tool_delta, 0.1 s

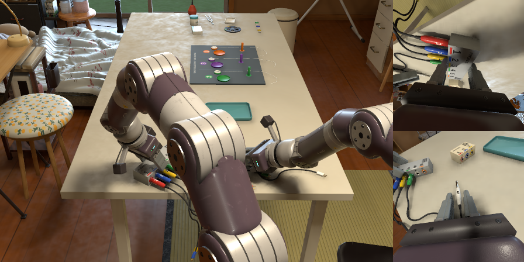R 116 721 952, -66 49 57, 65 0 76, 26. L -111 703 909, 28 87 40, -82 0 57, 50. Camera 1500, 0 56 83, 100 0 0

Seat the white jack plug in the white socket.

R500500500500500500500 L501500502499500500490
